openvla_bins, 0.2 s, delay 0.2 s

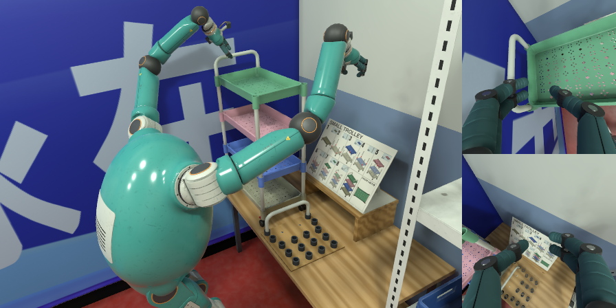R 435 -297 1177, 51 24 83, 83 10 -54, 32, tips 0 -25 145, 12 24 146, -12 24 147. L -12 -464 1493, 48 38 79, 32 77 -56, 33, tips 0 26 145, 12 -25 147, -12 -25 147. Base. Camera 1660, -10 -87 -48

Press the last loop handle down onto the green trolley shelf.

128 128 128 128 128 128 65 128 128 128 128 128 128 128 128 128 129 154 100 124 134 133 68 128 128 128 128 128 128 128 128 128 128 128 128
